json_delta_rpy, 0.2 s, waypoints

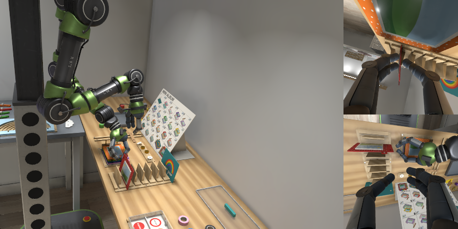R 301 -174 1036, 1 25 -97, -15 96 24, 25, tips 0 -22 146, 12 20 147, -12 20 147. L 258 -135 864, -13 -79 -61, 98 0 -21, 7, tips 0 12 146, 12 -12 146, -12 -11 147. Base. Camera -90 -1306 1629, 42 82 -39, 91 -40 12

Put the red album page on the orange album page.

{"right": {"position": {"x": 0.1, "y": 0.0, "z": 0.0}, "thumb": {"thumb_x": 0.0, "thumb_y": -0.1, "thumb_z": 0.0}, "index": {"index_x": 0.0, "index_y": 0.1, "index_z": 0.0}, "middle": {"middle_x": 0.0, "middle_y": 0.3, "middle_z": 0.0}}, "left": {"position": {"x": 0.0, "y": -14.0, "z": -4.2}, "rotation": {"roll": 0.0, "pitch": 1.0, "yaw": 0.5}, "thumb": {"thumb_x": 0.0, "thumb_y": 0.0, "thumb_z": -0.7}, "index": {"index_x": 0.0, "index_y": 0.1, "index_z": 0.0}, "middle": {"middle_x": 0.0, "middle_y": -0.3, "middle_z": 0.1}}}
